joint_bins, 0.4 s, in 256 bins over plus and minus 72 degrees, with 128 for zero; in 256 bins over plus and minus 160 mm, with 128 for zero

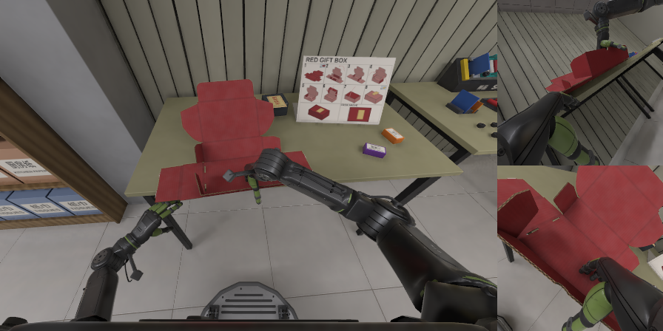R joints 49 21 -63 106 31 -88 51, 455 -13 803, -12 -2 -99, 95 28 -12, 96, tips 13 -12 122, 21 97 126, 6 103 124, -12 94 121, -27 96 107. L joints -15 16 20 82 118 -61 -107, 398 282 696, 63 -48 -61, -48 37 -79, 96, tips 15 12 123, 21 -106 124, 4 -106 126, -13 -107 122, -28 -104 102. Torso joints 367. Base. Head 0 49. Camera 95 1 1334, 66 0 -75, 0 -100 0

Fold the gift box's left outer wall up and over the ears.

128 128 128 128 128 128 128 218 128 128 128 128 128 128 128 128 128 128 128 128 128 128 128 125 130 128 136 128 131 134 255 128 128 128 128 128 128 128 128 128 128 128 128 128 128 128 128 128 128 128 128 128
